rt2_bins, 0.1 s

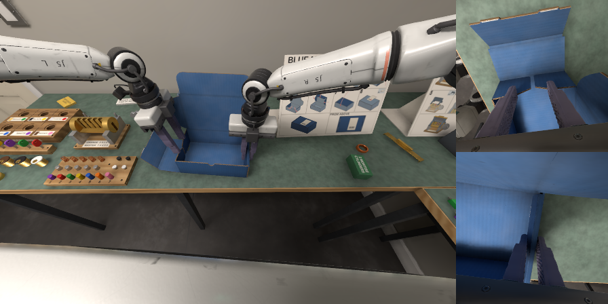R 466 -42 892, 0 0 -100, -2 -100 0, 16. L 477 200 930, 0 -18 -98, 100 -3 1, 53. Base. Head 4 53. Camera 143 5 1332, 60 4 -80, 7 -100 0

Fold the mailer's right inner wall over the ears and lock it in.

0 128 128 128 128 128 128 170 128 128 128 128 128 128 148 128 128 128 128 128
